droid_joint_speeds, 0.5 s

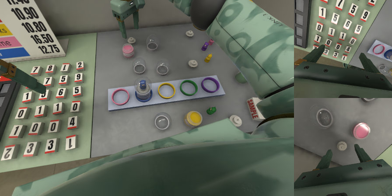R joints 103 5 -77 46 120 -120 -135, 668 -81 868, -1 0 -100, -58 81 1, 70. L joints 105 63 -63 134 161 -139 127, 389 254 963, 1 0 -100, 1 -100 0, 110. Torso joints 184. Base. Camera 195 -17 1191, 38 -11 -92, -29 -96 0

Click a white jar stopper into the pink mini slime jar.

[-0.03, -0.06, 0.02, -0.14, -0.09, 0.08, -0.10, 0.36, 0.00, 0.00, 0.00, 0.00, 0.00, 0.00, 0.00, 0.00, 0.000, 0.000, 0.000, 0.000]
